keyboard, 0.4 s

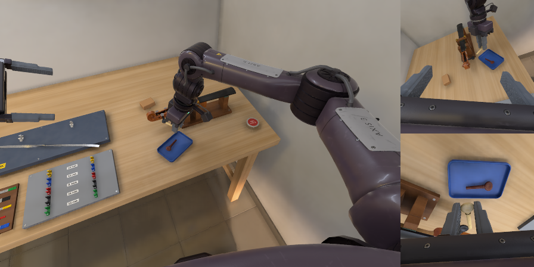R -81 540 451, -25 97 8, -50 -6 -86, 20. L -369 313 365, 79 47 40, 20 43 -88, 110. Camera 634, 0 79 61, 100 0 0

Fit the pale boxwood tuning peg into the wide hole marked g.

R> a2 f5 w10 k1 e27 l1 x20
